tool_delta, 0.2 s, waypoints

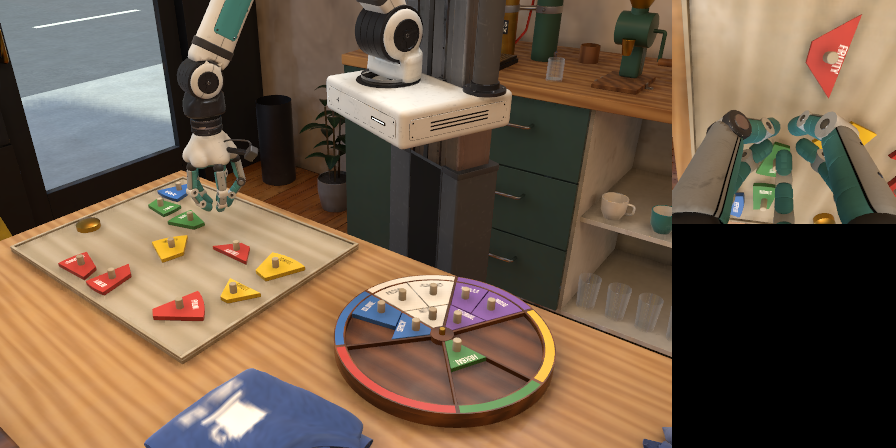R -257 551 1142, 0 100 0, -99 0 -16, 25, tips 0 -20 147, 19 -6 147, 12 17 146, -12 16 147, -20 -6 147. Base. Camera 637, -1 47 88, 100 3 0

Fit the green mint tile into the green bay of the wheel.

R456543501500499497499t500500500i500500500m500500500r500500500l500500500 B500500500
